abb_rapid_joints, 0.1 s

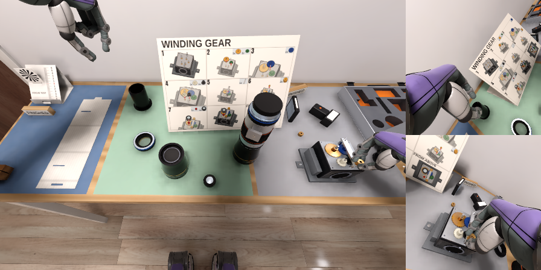R joints 100 112 -106 134 42 -42 55, 319 -410 117, -1 0 -100, 98 -19 -1, 5, tips 15 35 124, 25 54 125, 6 58 125, -10 43 56. L joints 124 69 -85 115 89 -67 19, 481 220 322, 0 0 -100, -87 50 0, 11, tips 15 -28 124, 15 -65 126, 6 -44 74, -10 -40 66. Torso joints 468. Base. Head 0 57. Camera 138 0 523, 54 0 -84, 0 -100 0
T_ROB_R: MoveAbsJ [100.0,111.7,-105.6,134.4,42.5,-42.0,54.7], vmax, fine, tool0;
T_ROB_R: g_MoveTo 5.4;
T_ROB_R: Set_thumb [15.1,35.4,124.1];
T_ROB_R: Set_index [24.8,53.9,125.0];
T_ROB_R: Set_middle [6.2,57.8,125.4];
T_ROB_R: Set_ring [-10.0,43.3,55.6];
T_ROB_L: MoveAbsJ [123.7,68.8,-85.1,115.2,89.5,-67.5,19.0], vmax, fine, tool0;
T_ROB_L: g_MoveTo 11.1;
T_ROB_L: Set_thumb [15.1,-28.5,124.1];
T_ROB_L: Set_index [15.0,-65.3,125.5];
T_ROB_L: Set_middle [6.3,-43.7,74.0];
T_ROB_L: Set_ring [-9.9,-40.2,65.6];
Set_torso [468.1];
Set_base [0.0,0.0,0.0];
Set_head [0.0,57.1];

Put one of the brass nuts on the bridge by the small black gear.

T_ROB_R: MoveAbsJ [105.0,105.8,-110.0,139.0,31.9,-64.5,86.5], vmax, fine, tool0;
T_ROB_R: g_MoveTo 0.0;
T_ROB_R: Set_thumb [17.6,56.5,116.0];
T_ROB_R: Set_index [21.9,44.6,121.2];
T_ROB_R: Set_middle [5.8,46.8,120.2];
T_ROB_R: Set_ring [-10.0,43.3,55.5];
T_ROB_L: MoveAbsJ [123.8,68.8,-85.0,115.2,89.5,-67.5,19.0], vmax, fine, tool0;
T_ROB_L: g_MoveTo 11.6;
T_ROB_L: Set_thumb [15.2,-27.8,124.1];
T_ROB_L: Set_index [14.8,-65.4,125.5];
T_ROB_L: Set_middle [6.2,-43.9,73.7];
T_ROB_L: Set_ring [-9.9,-40.4,65.4];
Set_base [-0.2,0.0,0.0];
Set_head [0.1,57.1];
